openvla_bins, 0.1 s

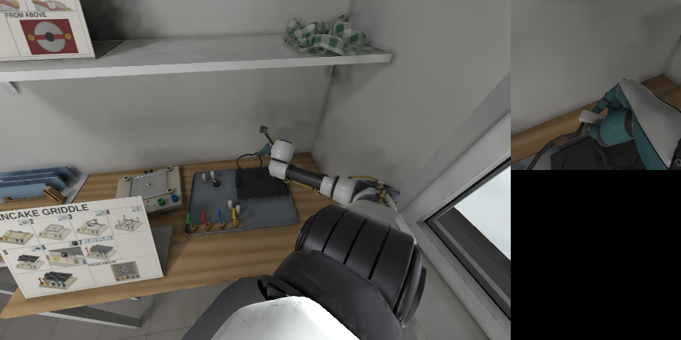R 25 -82 864, -60 30 74, 51 -58 64, 5, tips 17 33 125, 15 61 125, 7 45 63, -10 43 56, -22 41 51. Base. Head -49 46. Camera 1556, 0 -69 -72

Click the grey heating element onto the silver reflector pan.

129 128 128 128 128 128 0 128 128 128 128 128 128 128 128 128 128 128 128 128 128 128 129 128 128 128 128
